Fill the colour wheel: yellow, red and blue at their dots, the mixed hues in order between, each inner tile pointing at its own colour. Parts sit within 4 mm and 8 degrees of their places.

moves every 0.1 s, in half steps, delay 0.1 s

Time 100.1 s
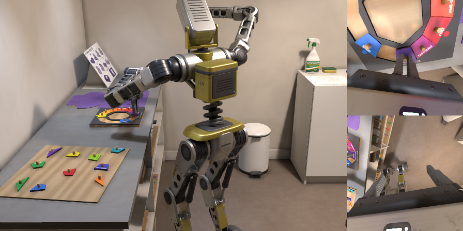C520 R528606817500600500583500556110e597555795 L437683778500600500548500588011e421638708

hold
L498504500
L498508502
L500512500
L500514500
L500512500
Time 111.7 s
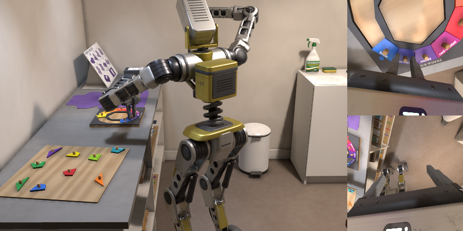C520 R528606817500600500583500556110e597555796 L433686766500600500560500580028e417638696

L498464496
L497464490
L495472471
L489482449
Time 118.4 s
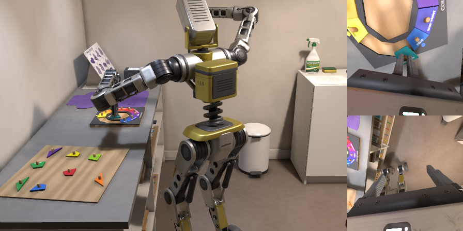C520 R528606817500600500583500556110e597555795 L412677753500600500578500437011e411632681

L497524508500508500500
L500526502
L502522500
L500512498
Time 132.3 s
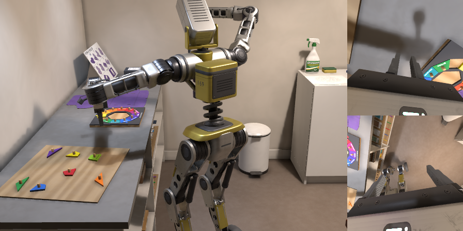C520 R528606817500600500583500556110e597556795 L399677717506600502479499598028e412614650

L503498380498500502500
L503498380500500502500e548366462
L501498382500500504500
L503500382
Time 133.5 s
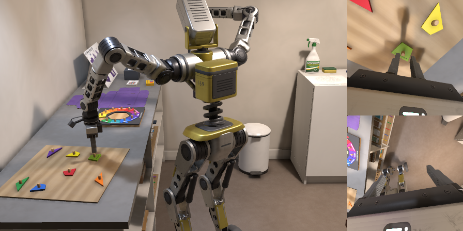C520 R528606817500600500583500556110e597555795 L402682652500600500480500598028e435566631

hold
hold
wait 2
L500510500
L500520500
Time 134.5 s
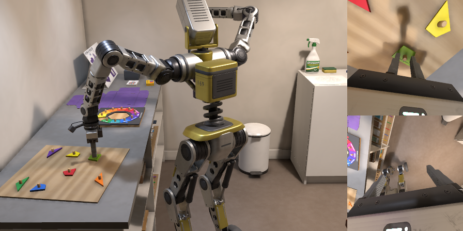C520 R528606817500600500583500556110e597555795 L402687651500600500480500598028e431569632

hold
hold
hold
L500496500
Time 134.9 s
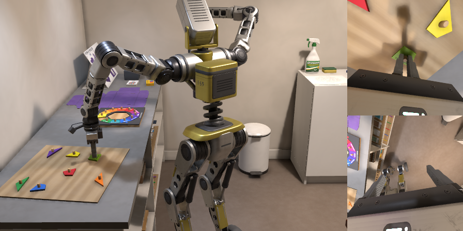C520 R528606817500600500583500556110e597555795 L402688651500600500480500598011e431570632

L500480500e517490489
L500464500500502500500
L500456504500506500500
L499456514502512500500
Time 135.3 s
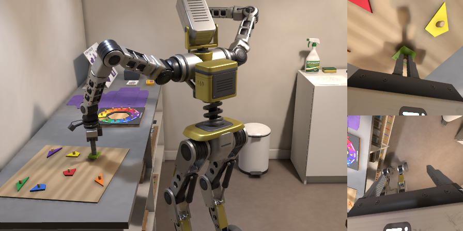C520 R528606817500600500583500556110e597555795 L402685651500600500480500598011e434568630

L497468534500526500500
L495482554500540500500
L493492576500552500500
L492496592500560500500
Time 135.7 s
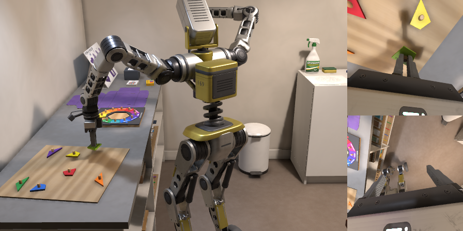C520 R528606817500600500583500556110e597555795 L401677658500600500500500600011e436565630

L489498601500564500500
L488500605500564500500
L488500607502562500500
L488500607502562500500
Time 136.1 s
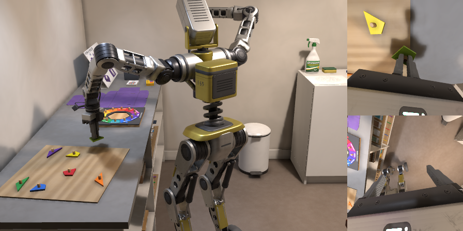C520 R528606817500600500583500556110e597555795 L399676680500600499546501589011e427573634

L490500608500564500500
L490500608500564500500
L490500608500562500500
L488500605502562500500
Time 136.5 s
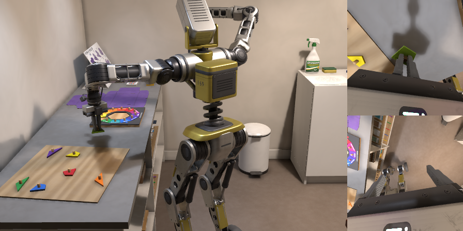C520 R528606817500600500583500556110e597555795 L397676701500600500579500561011e416595640

L488502605502564500500e476614582
L490502608500564502500
L492500610500564502500
L492500608500564500500
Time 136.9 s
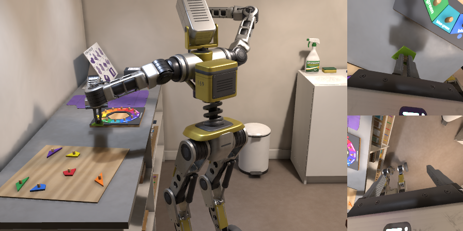C520 R528606817500600500583500556110e597555795 L394676728500600500599500511011e410621658

L490500608500564500500
L490500606502564500500
L491500598502560502500
L492502586502554502500
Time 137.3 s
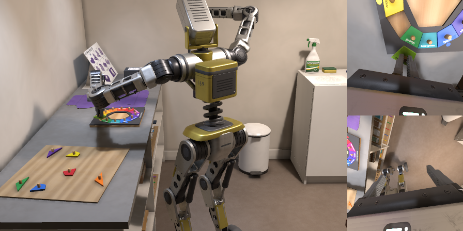C520 R528606817500600500583500556110e597555795 L392676752501600500593499463011e410629682

L494506566502544500500
L496510546502532500500
L498518524500520500500
L499526510500510500500
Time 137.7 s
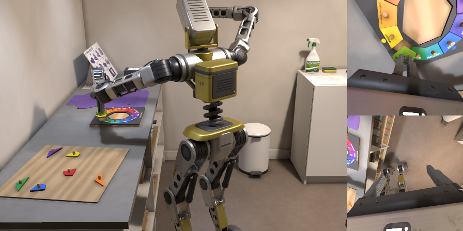C520 R528606817500600500583500556110e597555795 L391677767500600500575500434011e412628698

L500526504
L500522500
L500514500
hold
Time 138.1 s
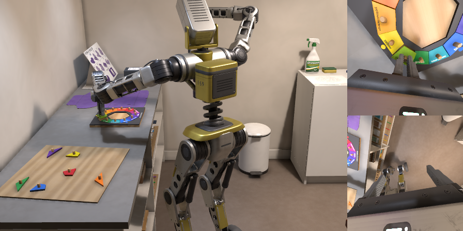C520 R528606817500600500583500556110e597555795 L391682768500600500572500431011e413629700

hold
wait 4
L500502500
L500508500
L500514500
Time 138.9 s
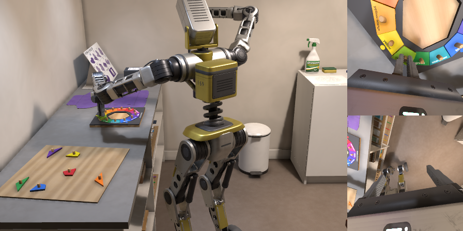C520 R528606817500600500583500556110e597555795 L391683768500600500572500431011e413630700

L500514500
L500510500
L500508500
hold
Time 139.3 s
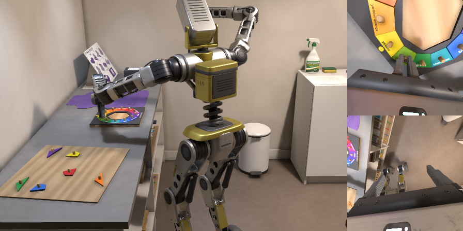C520 R528606817500600500583500556110e597555795 L391686768500600500572500431011e413630700

hold
L500500500500500500517
hold
hold
hold
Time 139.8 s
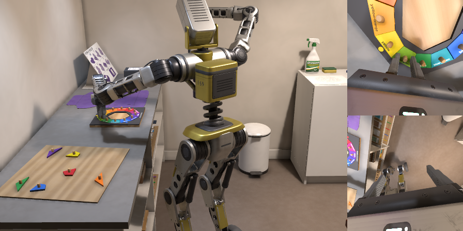C520 R528606817500600500583500556110e597555795 L391686768500600500572500431028e413631700

L500498500
L500484500
L500468500
L499462494
L498466482
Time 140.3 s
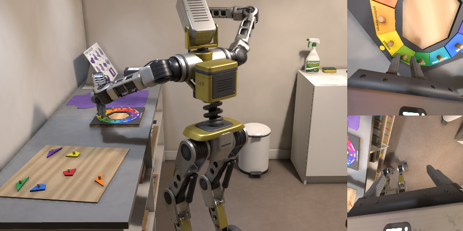C520 R528606817500600500583500556110e597555795 L391683768500600500572500431028e413629700

L496478459500498500500
L492488437
L488494415
L487498396
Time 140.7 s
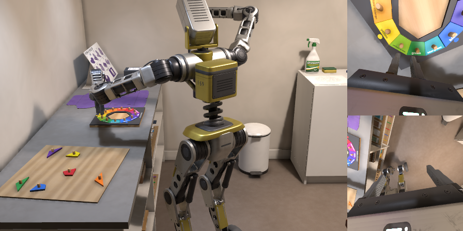C520 R528606817500600500583500556110e597555795 L390678762500600500573500431028e410628691

L486502386500498498500
L485502382
L485500380498498500500
L485500380498498500500
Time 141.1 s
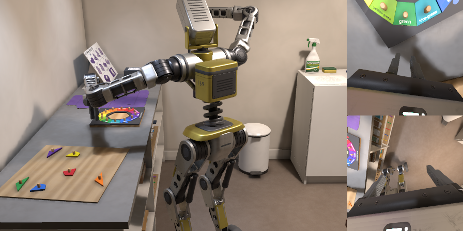C520 R528606817500600500583500556110e597555795 L387677735500600500573500432028e409622666

L485500380
L485500380500498500500
L485500380
L485500380
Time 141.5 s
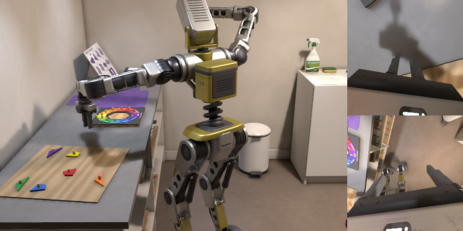C520 R528606817500600500583500556110e597555795 L383677708500600500574500433028e413605645

L485500380500498498500
L485504382
L484508388500498500500
L485510398
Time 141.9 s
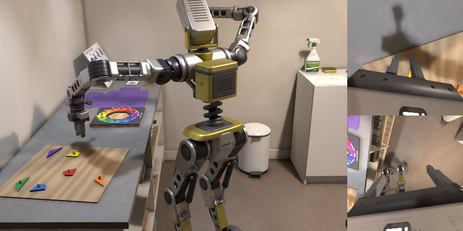C520 R528606817500600500583500556110e597555795 L380678682501600500575500434028e421585636

L489514417
L492518435
L494518459
L496514478
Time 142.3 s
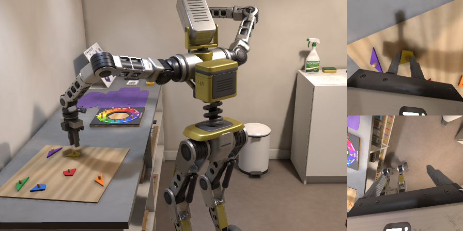C520 R528606817500600500583500556110e597555795 L378681663500600500575500434028e424580633

L499508490
hold
hold
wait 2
L500512500
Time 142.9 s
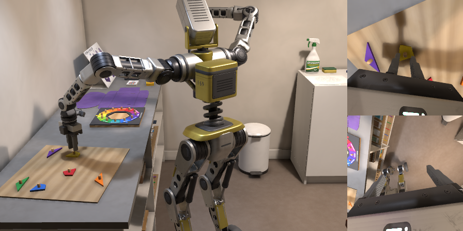C520 R528606817500600500583500556110e597555795 L377683660500600500575500434028e424580633

L500520500500498500500
L500522500
L500518500
L500512500
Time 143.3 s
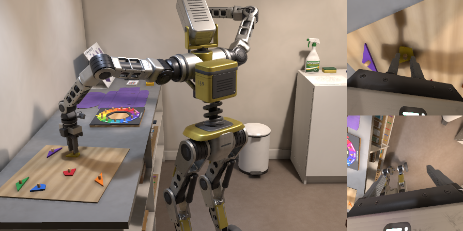C520 R528606817500600500583500556110e597555795 L377686660500600500576500435028e423582634

L500506500500500500472
hold
L500502500
hold
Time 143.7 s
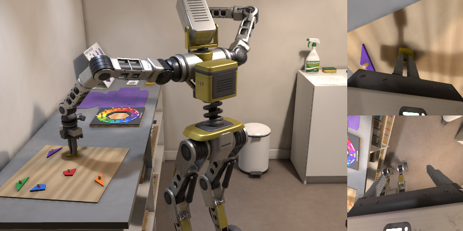C520 R528606817500600500583500556110e597555795 L377688660500600500576500435011e423583634

L500498500
L500482500
L500464502
L501454508500502500500
L505456516e515482491
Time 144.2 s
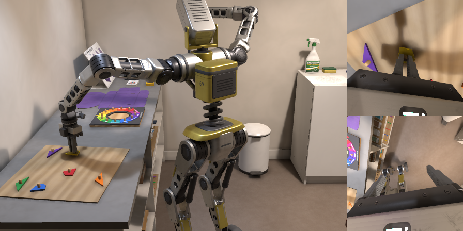C520 R528606817500600500583500556110e597555795 L377684660500600500576500435011e424581633

L509468537500504500500e506492497
L515482560500508500500e496504504
L520492584500510500500
L524496607500512500500
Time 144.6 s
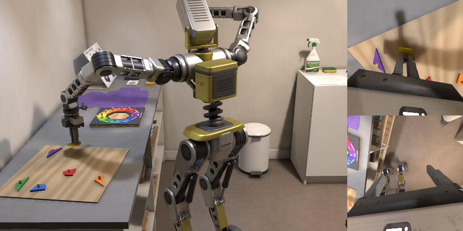C520 R528606817500600500583500556110e597556795 L379677668500600500573500432011e425579633

L528498617500512500500
L529500619500512500500
L529502621500512500500
L529502623500512500500
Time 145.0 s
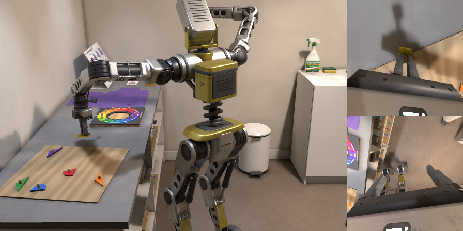C520 R528606817500600500583500556110e597556795 L385676693500600500567500425011e418590637

L527500623502512500500
L527498621502512500500
L529500621500512500500e479594599
L529500623500512500500
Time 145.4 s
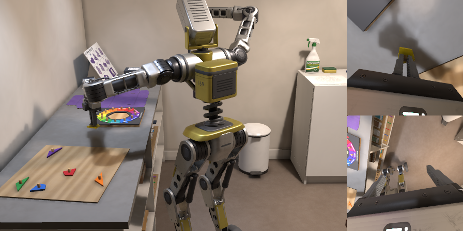C520 R528606817500600500583500556110e597556795 L391676720500600500560500420011e411615651

L529500623500512500500
L531502621500512500500
L531500623502512502500
L529500621502512502500
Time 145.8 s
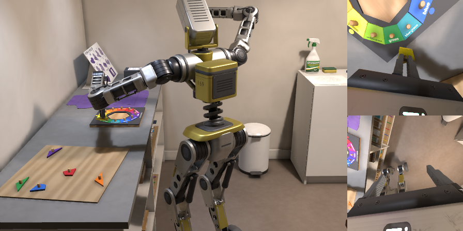C520 R528606817500600500583500556110e597556795 L398676747501600499552499415011e410629677

L528500611500512500500
L523502597500510500500
L517506574502508500500
L513510551502506500500
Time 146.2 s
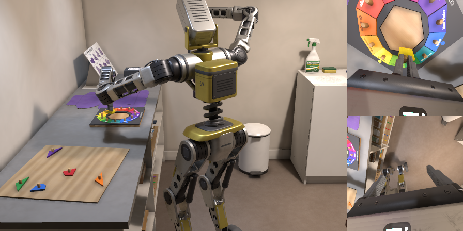C520 R528606817500600500583500556110e597556795 L404676772500600499545499411011e414630702

L507518529502504500500
L503526512
L500526504
L500522500
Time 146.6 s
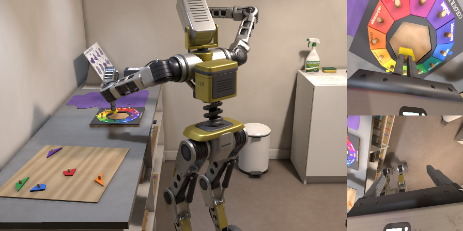C520 R528606817500600500583500556110e597556795 L405680780500600500542500409011e417631709

L500514500
hold
hold
hold
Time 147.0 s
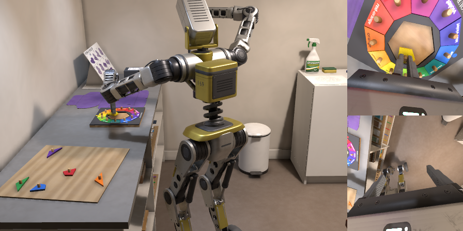C520 R528606817500600500583500556110e597556795 L405683780500600500542500409011e417632709

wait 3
L502502500
L502506498500498500500
L500510498
L500514500
L500512502
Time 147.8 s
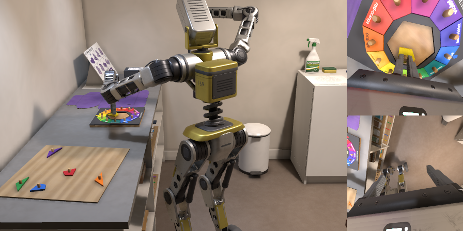C520 R528606817500600500583500556110e597556795 L405685779500600500543500410011e417632708

L500506500
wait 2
L500502500
hold
L500502500500500500517
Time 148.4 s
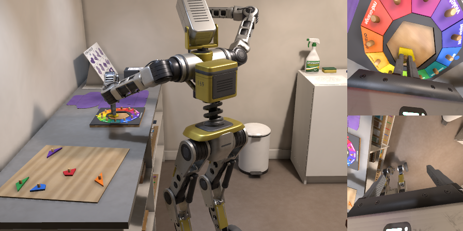C520 R528606817500600500583500556110e597556795 L406686780500600500543500410011e418633708

hold
hold
hold
L500496500
L500482500
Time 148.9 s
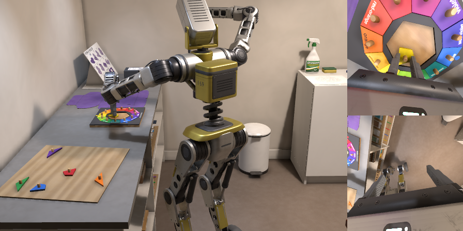C520 R528606817500600500583500556110e597556795 L406686779500600500543500410028e418633708

L500468500
L499464494500496500500
L498468482500492500500
L494478459500488500500
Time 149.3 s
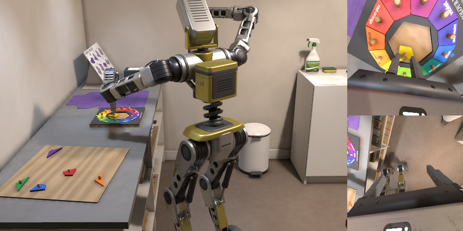C520 R528606817500600500583500556110e597556795 L406681779500600500544500410028e417631708

L490488437498486500500
L488496415500482500500e481508418
L485500396500480500500e483506398
L482500384500480498500
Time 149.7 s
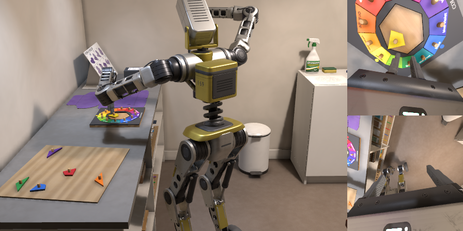C520 R528606817500600500583500556110e597555795 L404677766500600500553500415028e412632695

L483500382500480498500
L485500380498482500500
L485500380498482500500
L483500380500484498500
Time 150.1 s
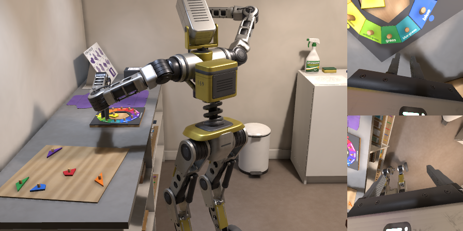C520 R528606817500600500583500556110e597555796 L400677739500600500565500424028e410627668

L483500380500486498500
L483500382498486500500
L483500382498488500500
L481500380500490500500
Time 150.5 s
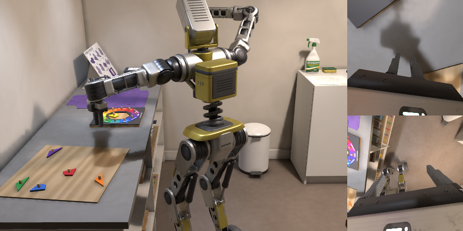C520 R528606817500600500583500556110e597555796 L396677713500600500574500433028e413606645

L481498380500490500500e541382466
L481498380500492500500
L481500380500494500500
L481500380500494500500
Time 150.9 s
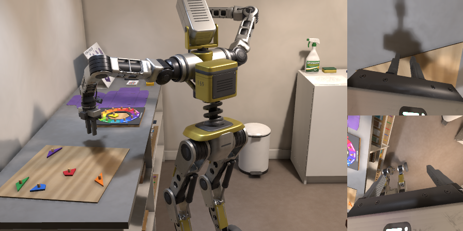C520 R528607817500600500583500556110e597556795 L392677686500600500578500438028e422580636

L483500380
L483500380500498500500
L483500380
L483502380
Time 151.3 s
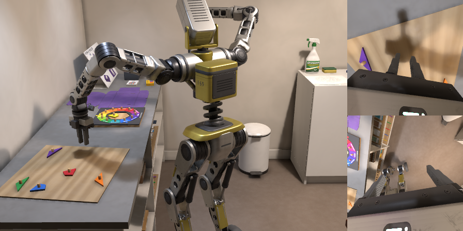C520 R528606817500600500583500556110e597555795 L388677659500600501580500441028e431571631

L483504382
L484508388
L485512398
L489516419
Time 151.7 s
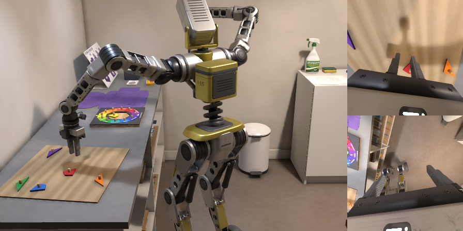C520 R528606817500600500583500556110e597555795 L385678633500600501581500441028e436573626

L492518437
L494518459
L496514478
L499508490
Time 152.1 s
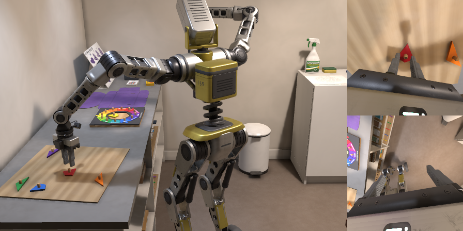C520 R528606817500600500583500556110e597555795 L383681619500600501580500441028e436578623

hold
hold
hold
hold
L500510500
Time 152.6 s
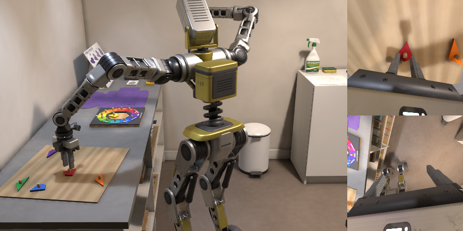C520 R528606817500600500583500556110e597555795 L382683617500600500580500441028e435579623

L498520498
L498522498
L500520500
L500514500
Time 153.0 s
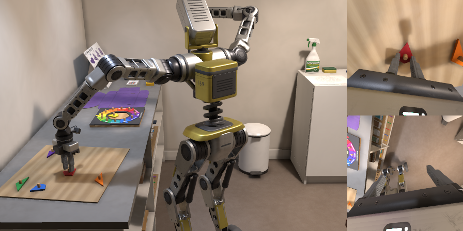C520 R528606817500600500583500556110e597555795 L382687617500600500580500441028e434581624

L500506500500500500472
hold
hold
hold
